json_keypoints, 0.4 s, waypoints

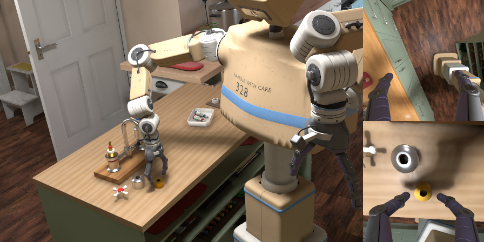R 270 -384 43, -1 0 -100, -94 -33 0, 57, tips 0 -37 146, 0 36 146. L 366 456 483, 2 0 -100, 0 -100 0, 126, tips 0 75 146, 0 -74 147. Base. Camera 968 905 1015, -49 -75 -45, -81 58 -10
{"right": {"points": [271.1, -384.2, 163.4, 306.5, -371.2, 43.3, 234.2, -396.5, 43.6], "thumb": [0.0, -36.9, 145.7], "index": [0.0, 36.2, 146.3]}, "left": {"points": [363.2, 455.9, 602.9, 366.1, 382.9, 482.9, 366.1, 529.0, 482.9], "thumb": [0.0, 74.5, 146.0], "index": [0.0, -74.1, 146.5]}, "base": [0.0, 0.0, 0.000]}

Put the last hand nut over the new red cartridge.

{"right": {"points": [270.9, -384.3, 145.2, 306.7, -371.3, 25.2, 234.5, -396.6, 25.3], "thumb": [0.0, -37.1, 145.7], "index": [0.0, 36.7, 146.0]}, "left": {"points": [363.1, 456.0, 602.9, 366.0, 382.9, 482.9, 366.0, 529.0, 482.9]}}
